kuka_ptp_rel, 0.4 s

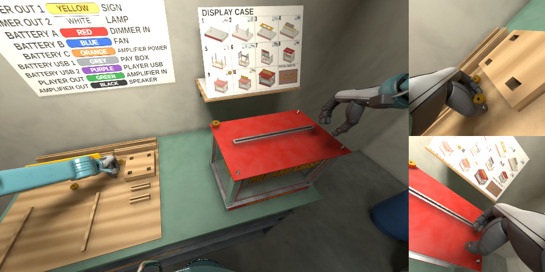R joints 69 79 -45 122 73 -81 40, 439 -361 371, 0 0 -100, 100 0 0, 36, tips 15 21 124, 21 72 125, 4 72 126. L joints 67 60 -105 83 29 -32 82, 499 428 24, 0 0 -100, -97 -25 0, 25, tips 15 -26 124, 21 -65 126, 4 -66 125. Torso joints 403. Base. Head 0 45. Camera 121 0 643, 71 0 -70, 0 -100 0

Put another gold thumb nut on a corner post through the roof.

L: GRIP(8.3)
L: SET_thumb({thumb_x 1.0, thumb_y -10.6, thumb_z -2.8})
L: SET_index({index_x 0.2, index_y 7.0, index_z -1.9})
L: SET_middle({middle_x 1.0, middle_y -0.1, middle_z 0.2})
